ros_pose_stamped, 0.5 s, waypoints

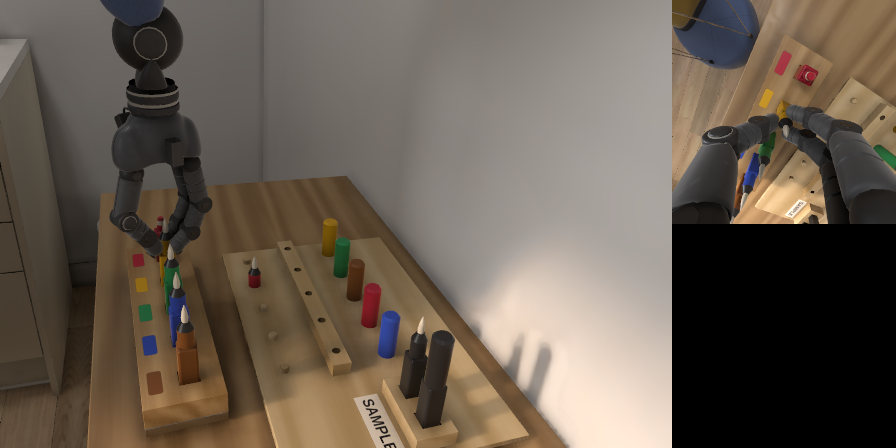R 577 47 113, 0 0 -100, 78 63 0, 4, tips 0 -17 177, 15 12 177, -15 8 176. Camera 718 -651 517, 11 87 -47, 99 -9 6
pose: {position: {x: 0.5769, y: 0.0468, z: 0.1132}, orientation: {x: -0.432, y: -0.902, z: -0.002, w: 0.002}}
gripper: {position: 0.0043}
thumb: {thumb_x: 0.0000, thumb_y: -0.0169, thumb_z: 0.1773}
index: {index_x: 0.0152, index_y: 0.0117, index_z: 0.1771}
middle: {middle_x: -0.0152, middle_y: 0.0081, middle_z: 0.1756}

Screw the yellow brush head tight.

pose: {position: {x: 0.5769, y: 0.0468, z: 0.1133}, orientation: {x: -0.431, y: -0.902, z: -0.001, w: 0.002}}
gripper: {position: 0.0155}
thumb: {thumb_x: 0.0000, thumb_y: -0.0228, thumb_z: 0.1768}
index: {index_x: 0.0152, index_y: 0.0192, index_z: 0.1775}
middle: {middle_x: -0.0152, middle_y: 0.0172, middle_z: 0.1769}
